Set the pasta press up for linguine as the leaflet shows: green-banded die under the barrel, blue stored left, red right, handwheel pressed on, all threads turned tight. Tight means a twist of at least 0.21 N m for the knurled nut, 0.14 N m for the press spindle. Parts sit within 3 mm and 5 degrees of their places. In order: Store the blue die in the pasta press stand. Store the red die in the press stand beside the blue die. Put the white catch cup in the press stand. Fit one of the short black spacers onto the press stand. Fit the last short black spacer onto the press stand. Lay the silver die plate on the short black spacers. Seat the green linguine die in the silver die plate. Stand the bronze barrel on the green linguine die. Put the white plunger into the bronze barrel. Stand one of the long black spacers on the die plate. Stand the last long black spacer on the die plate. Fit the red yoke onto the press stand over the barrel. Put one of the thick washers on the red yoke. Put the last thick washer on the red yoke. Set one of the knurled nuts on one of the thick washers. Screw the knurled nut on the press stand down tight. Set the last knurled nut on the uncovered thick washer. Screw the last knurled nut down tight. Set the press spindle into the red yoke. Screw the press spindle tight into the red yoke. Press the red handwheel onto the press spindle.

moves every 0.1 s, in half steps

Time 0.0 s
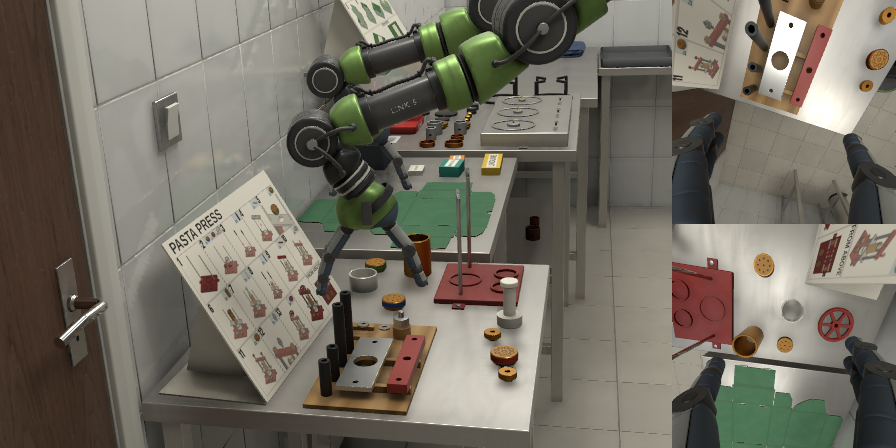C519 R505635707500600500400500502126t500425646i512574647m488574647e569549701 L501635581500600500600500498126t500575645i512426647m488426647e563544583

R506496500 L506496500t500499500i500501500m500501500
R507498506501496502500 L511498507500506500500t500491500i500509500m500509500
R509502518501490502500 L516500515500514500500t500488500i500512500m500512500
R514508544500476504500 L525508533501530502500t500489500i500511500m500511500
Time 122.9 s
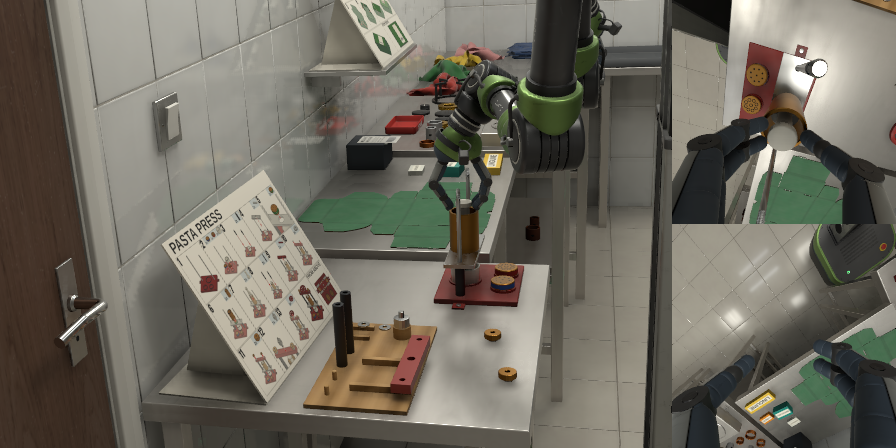C519 R635604794500600500428500430063t500459645i512540647m488540647e606591708 L549642692506600505400505508038t500528645i512473646m488473646e570591602

hold
hold
L501490497
L501476497
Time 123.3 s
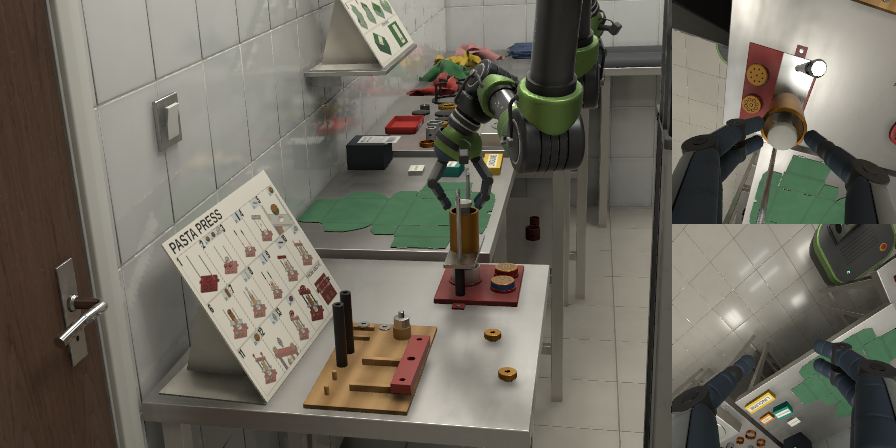C519 R635604794500600500428500430063t500459645i512540647m488540647e606591708 L549641692506600505400505508043t500531645i512470646m488470646e570591602

L499464498
L497460497
L477464489499498498500
L441474475498494494500
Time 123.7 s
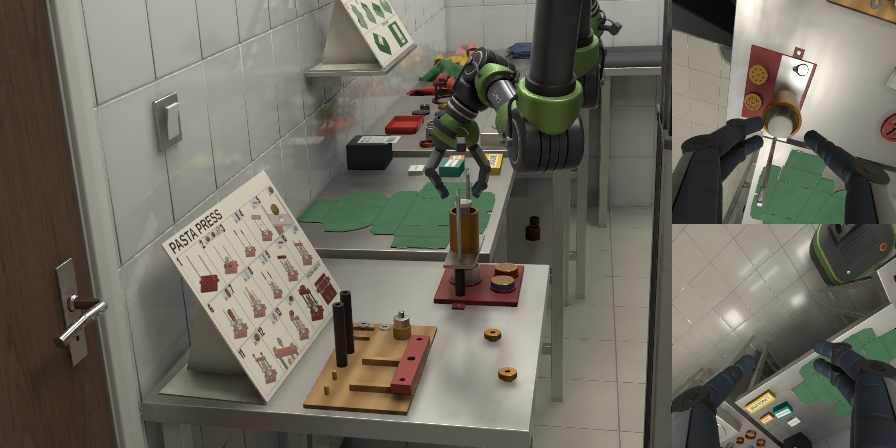C519 R635604794500600500428500430063t500459645i512540647m488540647e606591708 L547635692506600505400506507043t500531645i512470646m488470646e570591602

L410486459497490493500
L387496444497488493500
L383504427498490494500
L387510404497492497500
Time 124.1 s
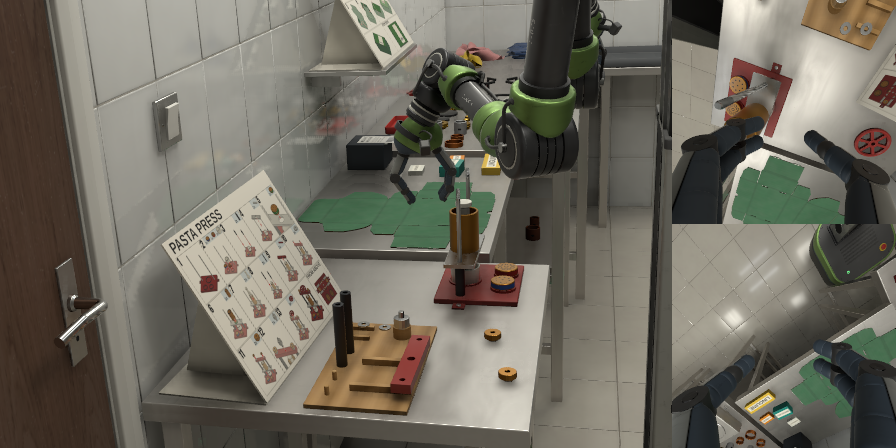C519 R634604794500600500428500430063t500459645i512540647m488540647e606591708 L529635682511599504401511501043t500531645i512470646m488470646e566591599

L398518382
L411522367497498503500
L423526358498502505500
L430528353498504507500
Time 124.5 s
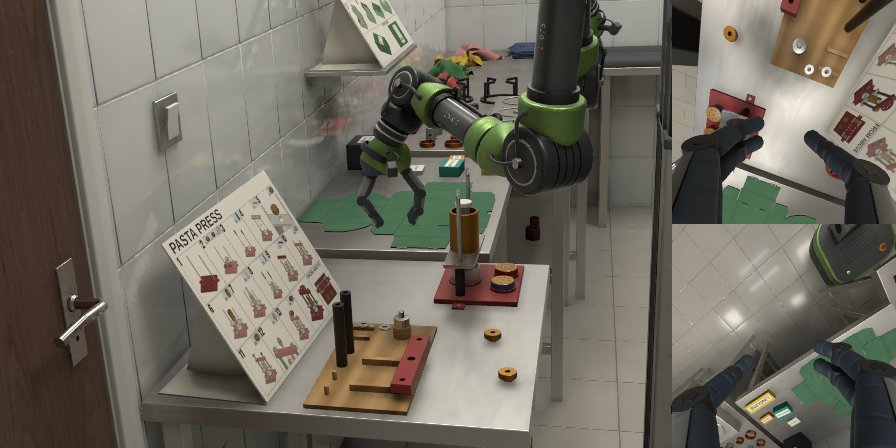C519 R634604794500600500428500430063t500459645i512540647m488540647e606591708 L513639660510599503401510500043t500531645i512470646m488470646e568593586

L434528352499504509500
L434528352499504509500
L430526353497502510500
L424524355497502510500
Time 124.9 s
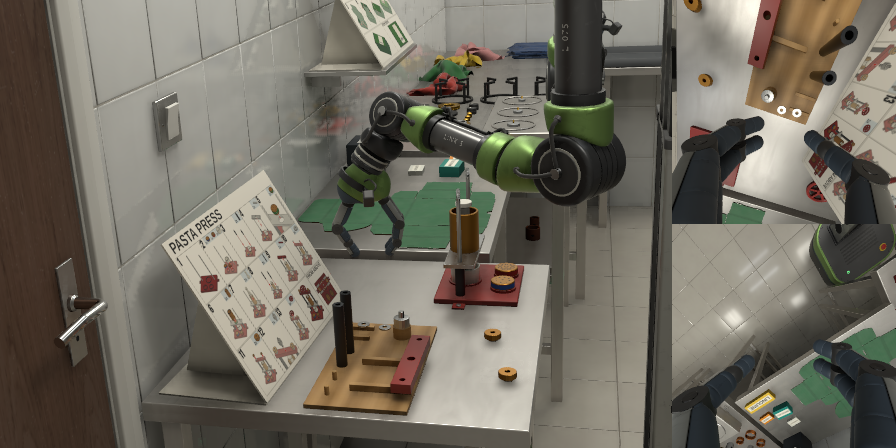C519 R635604794500600500428500430063t500459645i512540647m488540647e606591708 L501643635506600502400506502043t500531645i512470646m488470646e576594574

L425522364497502510500
L427522374497506510500
L437518395497508510500
L452514422496510508500
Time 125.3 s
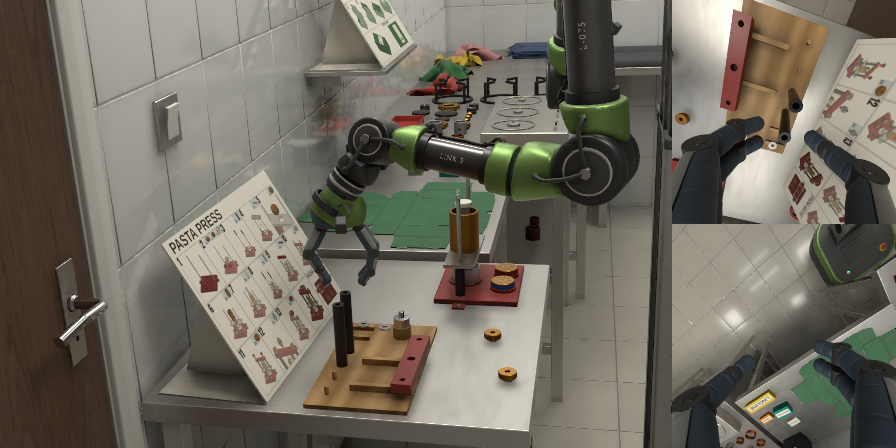C519 R635604794500600500428500430063t500459645i512540647m488540647e606591708 L489647615501600501400501506043t500531645i512470646m488470646e582593572

L471510451
hold
hold
hold
hold
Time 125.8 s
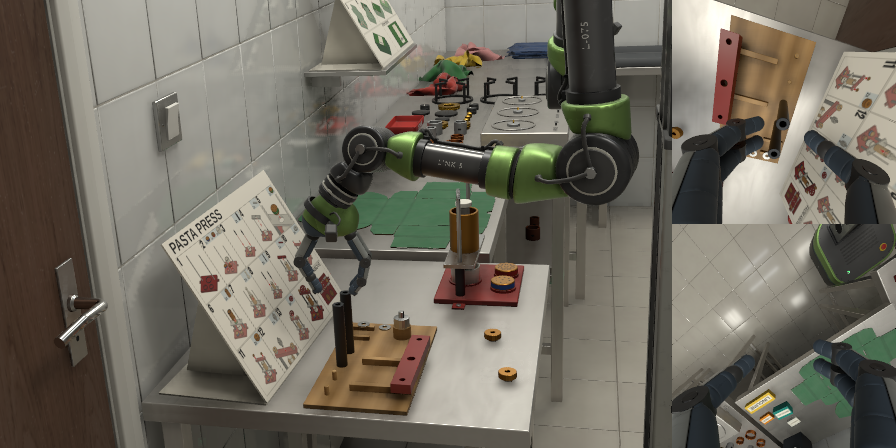C519 R634604794500600500428500430063t500459645i512540647m488540647e606591708 L487648611500600500400500508043t500531645i512470646m488470646e583593573

L499510498t500496500i500505500m500504500
L499522498500502500500
L497536497m500504500
L499544496t500496500i500504500m500504500
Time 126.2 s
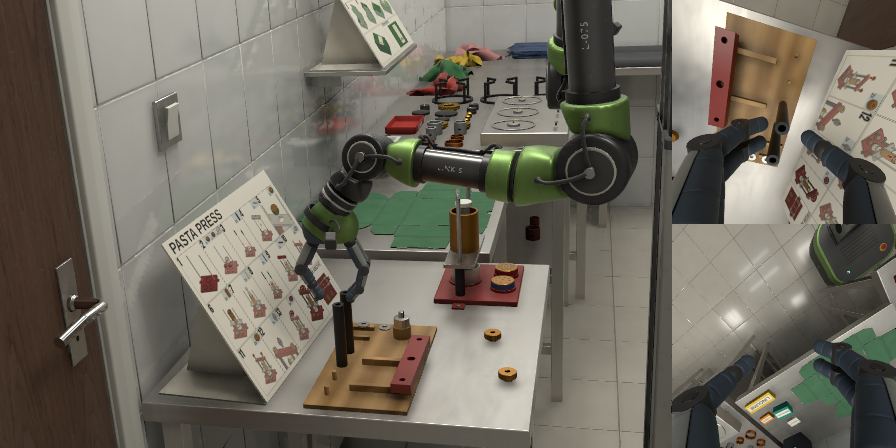C519 R635604794500600500428500430063t500459645i512540647m488540647e606591708 L486652611500600500400500509036t500527645i512475646m488474646e582593573

L499542498i500504500m500504500
L501536497t500496500i500504500m500504500
L501522497t500497500i500504500m500504500
Lt500497500i500504500m500504500
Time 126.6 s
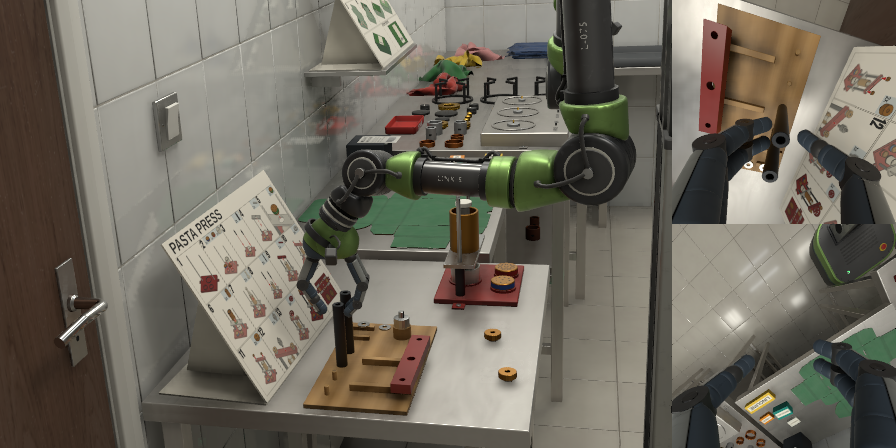C519 R634604794500600500428500430063t500459645i512540647m488540647e606591708 L486658611500600500400500509027t500523645i512479646m488479646e582593574

Lt500497500i500504500m500504500
Lt500497500i500504500m500504500
Lt500497500i500504500m500504500
Lt500497500i500504500m500504500
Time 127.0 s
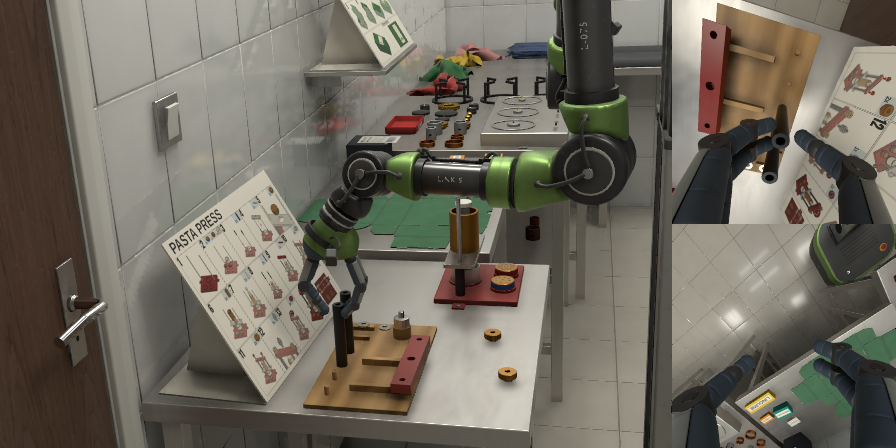C519 R634604794500600500428500430063t500459645i512540647m488540647e606591708 L486658611500600500400500509019t500520645i512484646m488483646e582593574

Lt500497500i500504500m500504500
Lt500497500i500504500m500504500
Lt500497500i500504500m500504500
Lt500497500i500504500m500504500
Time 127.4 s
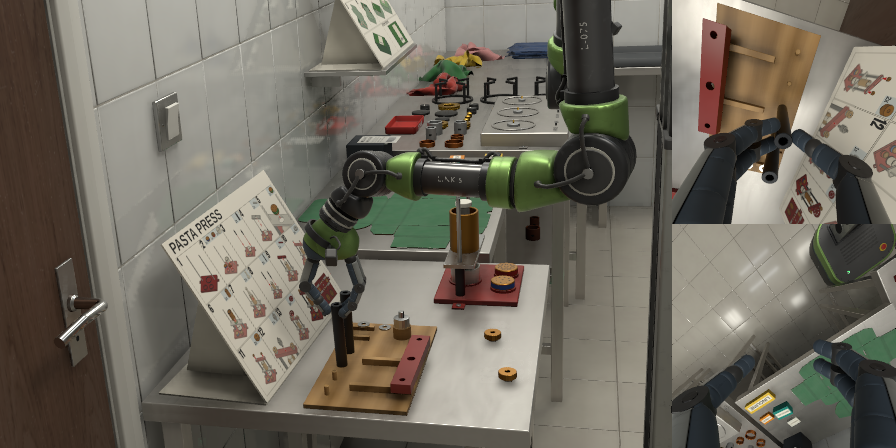C519 R634604794500600500428500430063t500459645i512540647m488540647e606591708 L486658611500600500400500509012t500517645i512488646m488487646e582593574

Lt500501500i500505500m500504500
Lt500499500i500501500m500501500
Lt500491496i500506497m500507497
Lt500482492i500511494m500512494
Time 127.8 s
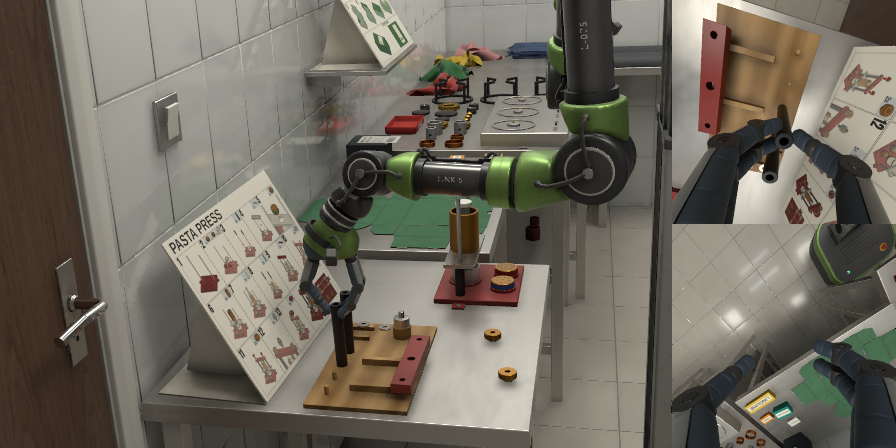C519 R635604794500600500428500430063t500459645i512540647m488540647e606591708 L486658611500600500400500509009t500516644i512490646m488488646e582593574

Lt500480490i500514493m500515493
hold
Lt500482492m500515493
hold
Lt500483493
hold
L501494497
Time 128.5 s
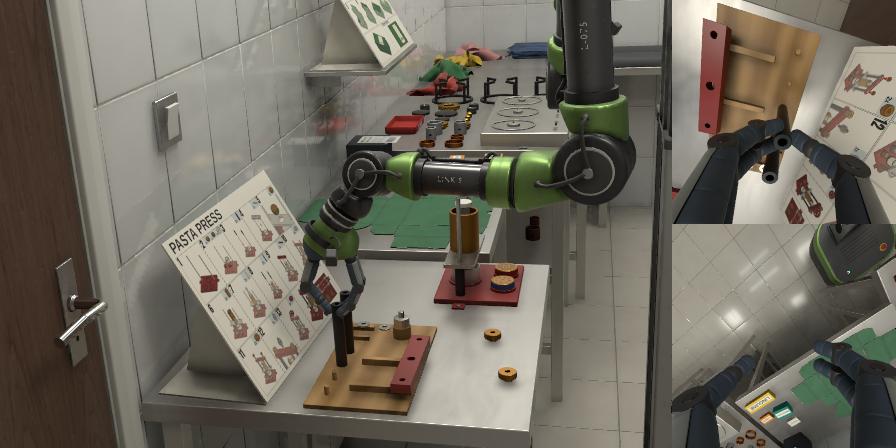C519 R634604794500600500428500430063t500459645i512540647m488540647e606591708 L486658611500600500400500509007t500514644i512491645m488488646e582593574

L501482497
L502462499
L502436499
L504414500
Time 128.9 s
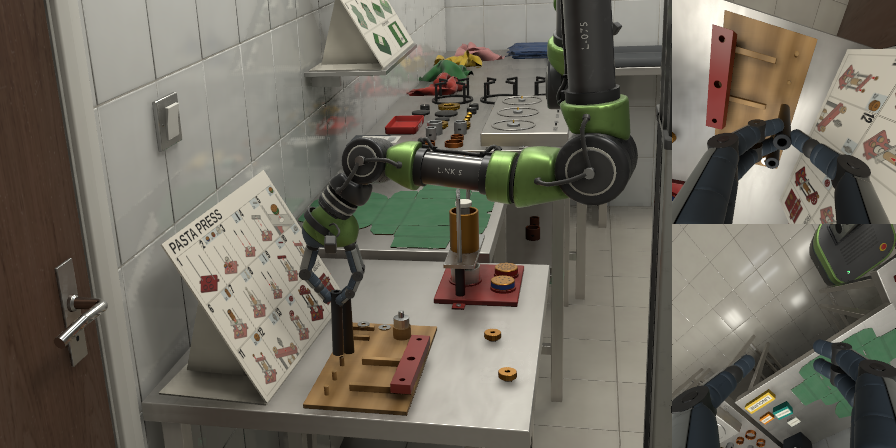C519 R634604794500600500428500430063t500459645i512540647m488540647e606591708 L486651611500600500400500509007t500514644i512491645m488488646e582593573

L515396507501502497500
L531390514500504494500
L550398524500508489500
L568410534500510487500
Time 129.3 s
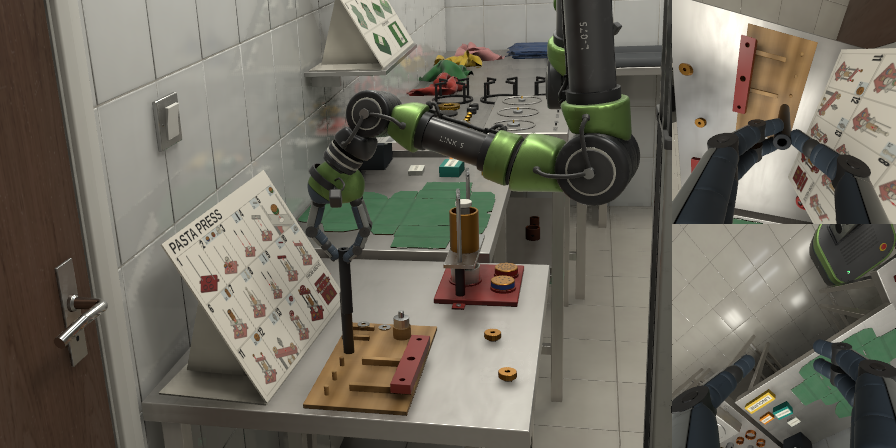C519 R634604794500600500428500430063t500459645i512540647m488540647e606591708 L492633614503600500401503512007t500514644i512491645m488488646e583593573

L587424551498512484500
L602434566499514485500
L609440585498512490500
L606444601502510499500
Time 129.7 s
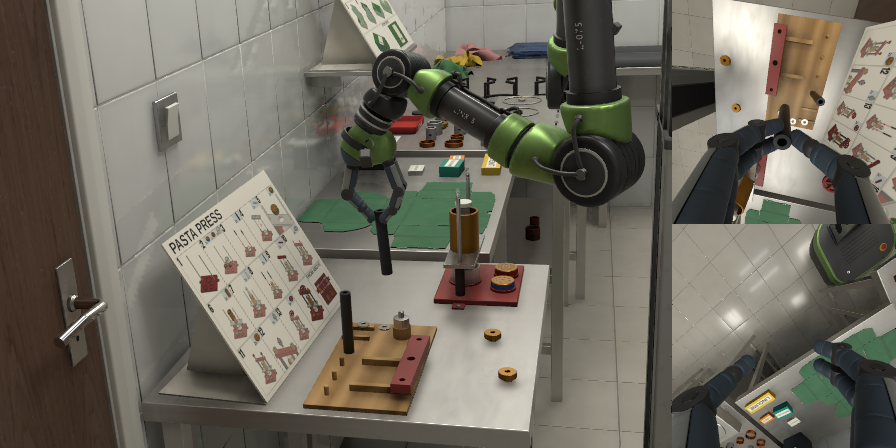C519 R635604794500600500428500430063t500459645i512540647m488540647e606591708 L509622626510600498402510519007t500514644i512491645m488488646e582593570

L599444615503506507500
L591446624506502515500i500512495m500516493
L588446627506502517500
L590444626506502517500
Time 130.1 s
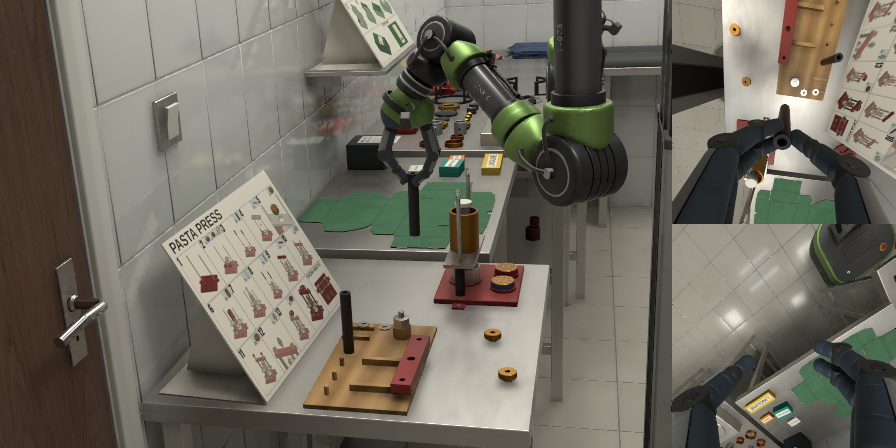C519 R635604794500600500428500430063t500459645i512540647m488540647e606591708 L524613647501600500402501521007t500514644i512491646m488488646e576594572

L593440623505502513500
L594442619504504509500
L588450610503506503500
L578464593501506497500
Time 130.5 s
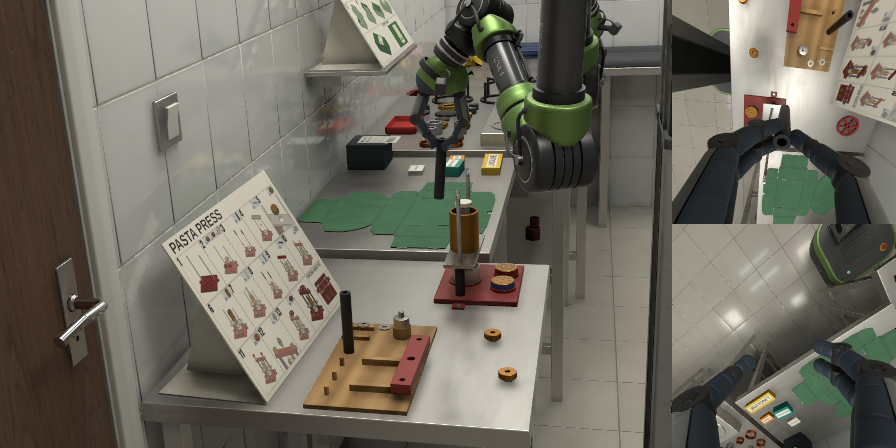C519 R635604794500600500428500430063t500459645i512540647m488540647e606591708 L539603667495600502403495523007t500514644i512491646m488488646e570593587

L558478568500506494500
L538488544500504494500
L519494521
hold
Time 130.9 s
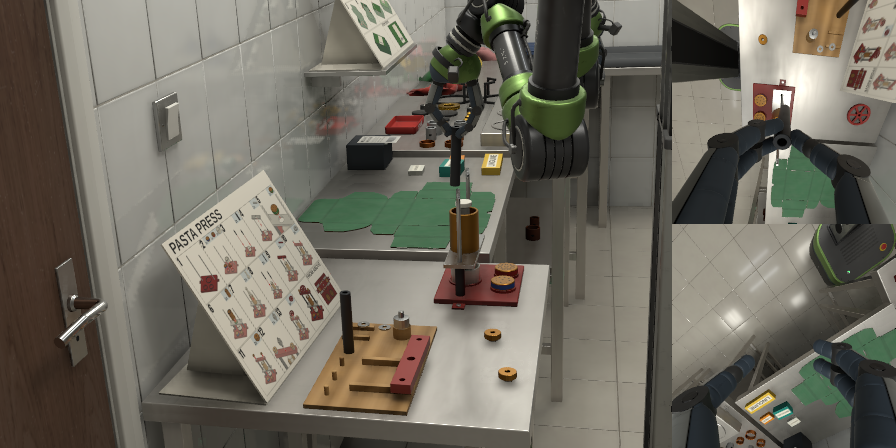C519 R635604794500600500428500430063t500459645i512540647m488540647e606591708 L545602675498600501403498525007t500514644i512491646m488488646e570592596

hold
Lm500517492
hold
L502500499499500498500
L500502500498500494500
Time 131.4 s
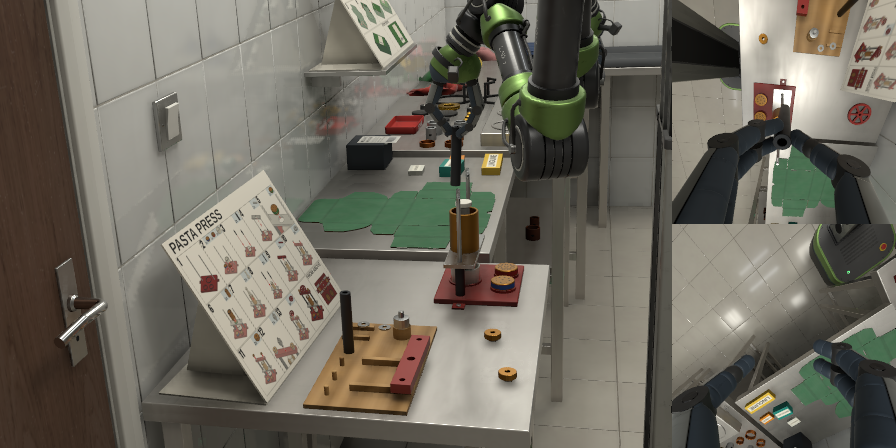C519 R635604794500600500428500430063t500459645i512540647m488540647e606591708 L545602675499600501403498525007t500514644i512491646m488488646e570592597

L500504500496500491500
L499508498
L499512498498500494500
L501516497
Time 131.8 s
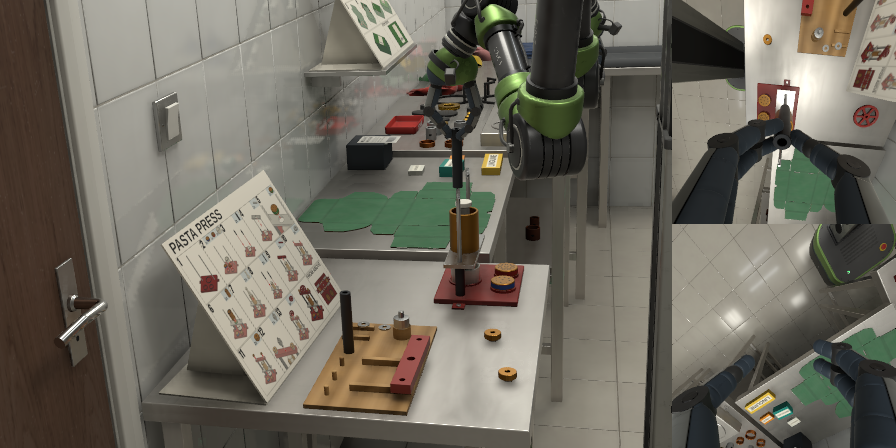C519 R634604794500600500428500430063t500459645i512540647m488540647e606591708 L545603675503600500403503525007t500514644i512491646m488488646e570592598

L501516497
L501512497
hold
L501502497
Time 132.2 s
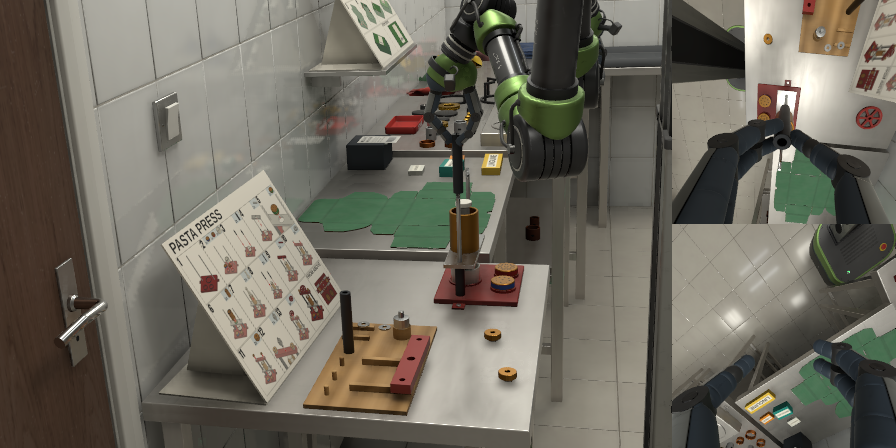C519 R635604794500600500428500430063t500459645i512540647m488540647e606591708 L545605675504600499403504525007t500514644i512491646m488488646e570592597

hold
hold
L501512497
L501526497
L501550497
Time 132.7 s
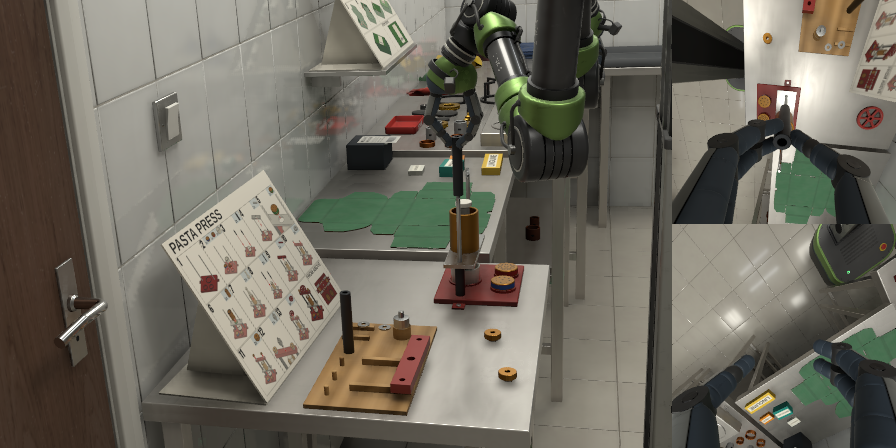C519 R634604794500600500428500430063t500459645i512540647m488540647e606591708 L545607675504600499403504525007t500514644i512491646m488488646e570592596

L501568497
L501582497
L501588497
L501590497
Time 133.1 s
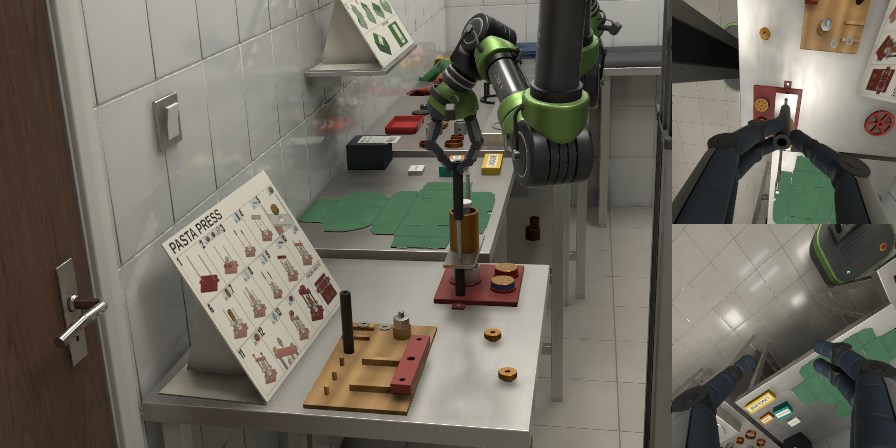C519 R634604794500600500428500430063t500459645i512540647m488540647e606591708 L545620675504600499403504525007t500514644i512491646m488488646e570593591

L503590497
L503584497
L501574497
L501558497
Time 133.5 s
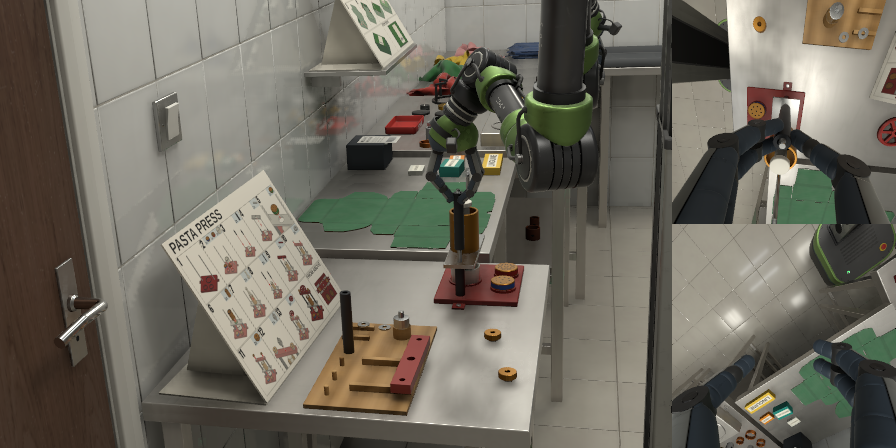C519 R634604794500600500428500430063t500459645i512540647m488540647e606591708 L545635675504600499403504525007t500514644i512491646m488488646e571593587

L501540497
L501522497
L501508497
hold
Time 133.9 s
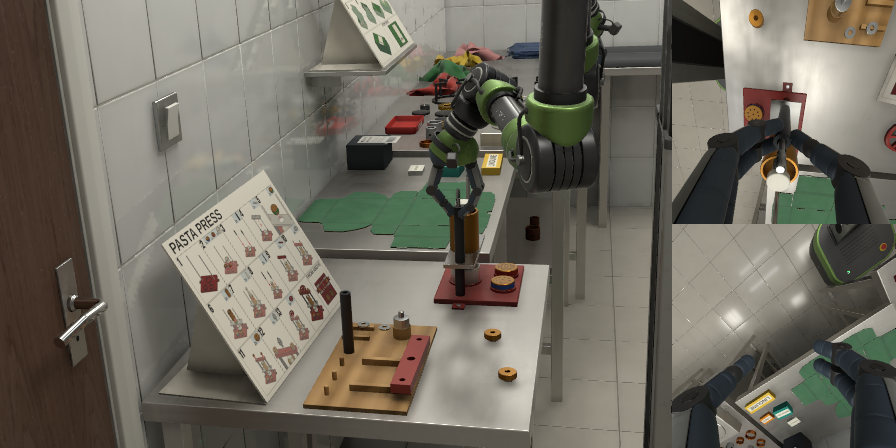C519 R634604794500600500428500430063t500459645i512540647m488540647e606591708 L545640675504600499403504525007t500514644i512491646m488488646e571593586

Lt500484493m500518491
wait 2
Lt500492497i500506498m500509496
Lt500499500i500500501m500500501
Lt500501500i500499500m500498500
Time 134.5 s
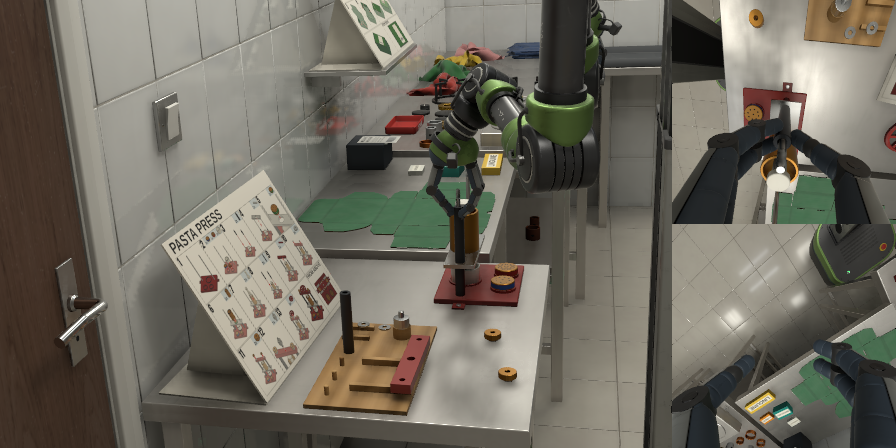C519 R635604794500600500428500430063t500459645i512540647m488540647e606591708 L545640675504600499403504525008t500514644i512490646m488488646e571593586

Lt500503500i500497500m500497500
Lt500503499i500496499m500497499
Lt500509500i500488500m500491500
Lt500515501i500482500m500485500
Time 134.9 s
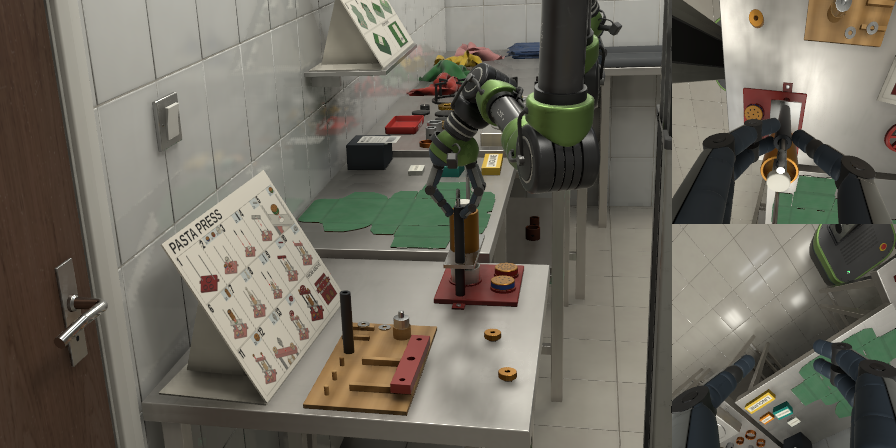C519 R635604794500600500428500430063t500459645i512540647m488540647e606591708 L545640675504600499403504525017t500519644i512486646m488484646e571593586

Lt500512502
Lt500507501
hold
L501492497
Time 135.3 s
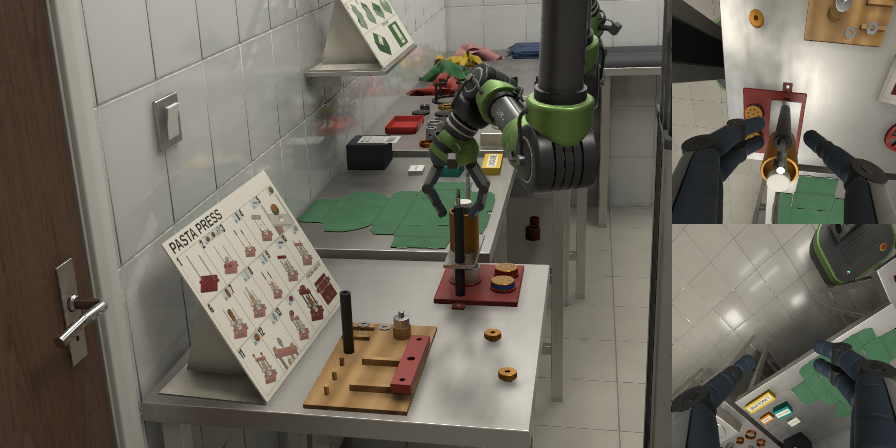C519 R635604794500600500428500430063t500459645i512540647m488540647e606591708 L545640675504600499403504525042t500530645i512471646m488471646e571593586

L501480497
L501464497
L501454497
L500462489
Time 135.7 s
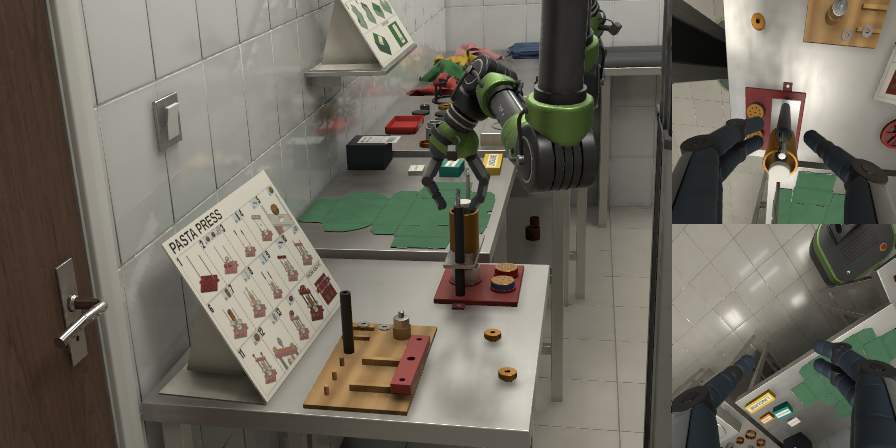C519 R635604794500600500428500430063t500459645i512540647m488540647e606591708 L545635675504600500403504525043t500530645i512470646m488470646e571593586

L500482470500504500500
L491504452
L477516438
L452522428501500502500
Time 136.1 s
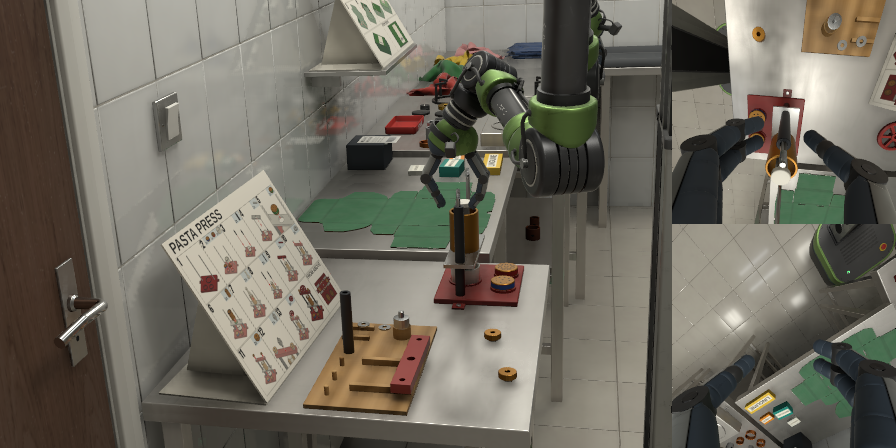C519 R635604794500600500428500430063t500459645i512540647m488540647e606591708 L543634669504600499404504527043t500530645i512470646m488470646e572594580

L422522416501498502500
L398522410501496502500
L383522405501496502500
L380524402
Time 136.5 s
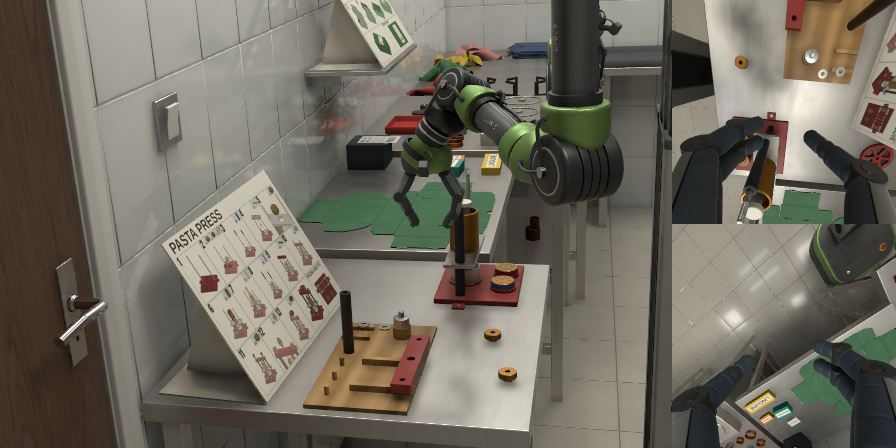C519 R635604794500600500428500430063t500459645i512540647m488540647e606591708 L528638655503600500403503526043t500530645i512470646m488470646e575593571

L381528399500502504500
L383530399
L385534398500504504500
L388532401
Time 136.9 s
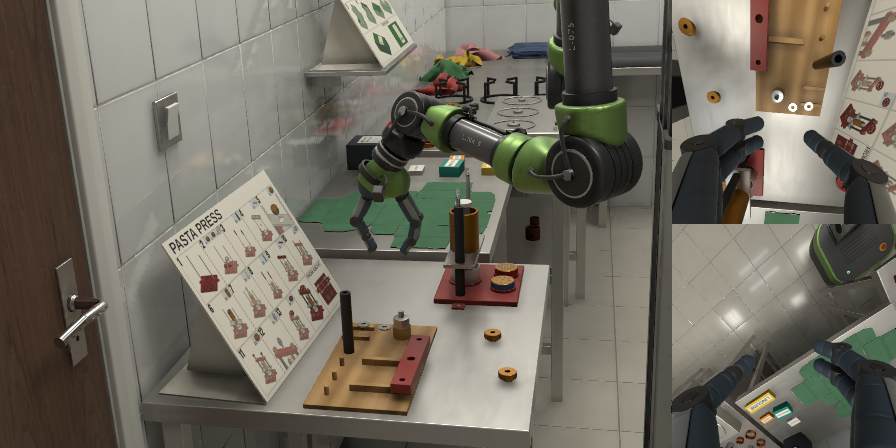C519 R635604794499600500428500430063t500459645i512540647m488540647e606591708 L508643638503600500404502527043t500530645i512470646m488470646e580593569

L395528409500500506500
L412522424
L435514445500498504500
L459508466
